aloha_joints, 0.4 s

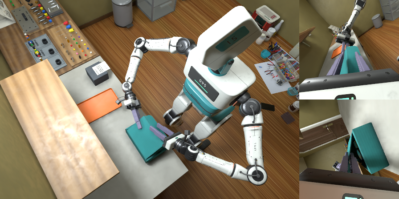R joints 38 56 -61 99 -31 33 -155, 486 -73 904, 28 94 -17, -52 0 -85, 8. L joints 67 54 -86 115 -54 22 -91, 428 -10 945, 15 -93 -35, -87 5 -50, 49. Torso joints 334. Base. Camera 752 282 2120, -31 -34 -89, -80 60 4
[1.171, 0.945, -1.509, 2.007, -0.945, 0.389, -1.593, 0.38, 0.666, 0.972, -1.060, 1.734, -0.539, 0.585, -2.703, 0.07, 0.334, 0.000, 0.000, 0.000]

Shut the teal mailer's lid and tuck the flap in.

[1.125, 0.898, -1.477, 1.911, -0.922, 0.424, -1.659, 0.18, 0.663, 0.972, -1.057, 1.734, -0.528, 0.597, -2.698, 0.00, 0.334, 0.000, 0.000, 0.000]
